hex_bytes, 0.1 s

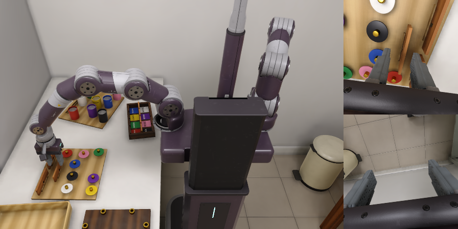R 456 959 1122, 0 100 0, -100 0 -1, 94. L -489 974 777, 1 100 0, -100 1 -1, 38. Base. Camera 1072, 1 67 74, 100 -1 0

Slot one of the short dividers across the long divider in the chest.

800800800800800800000828820801800800800919800800800
